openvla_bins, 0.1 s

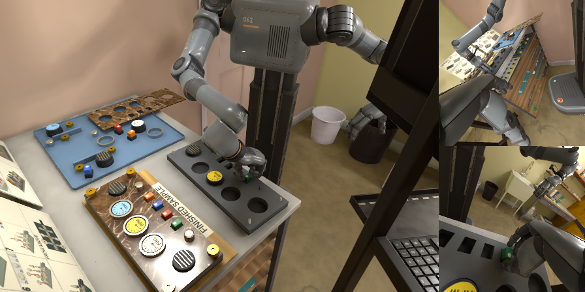R 90 91 892, 1 77 64, 92 -26 29, 23, tips 17 25 123, 26 70 125, 6 58 124, -13 42 57. L 489 -49 963, -1 80 60, 100 -4 7, 96, tips 17 13 122, 29 -106 123, 6 -107 125, -18 -107 121. Base. Camera 1533, 1 -80 -60

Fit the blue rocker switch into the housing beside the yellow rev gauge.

125 123 124 128 131 130 113 128 128 128 128 127 128 128 129 128 128 127 129 128 128 128 128 128 128 255 128 128 128 128 128 128 128 128 128 128 128 128 128 128 128
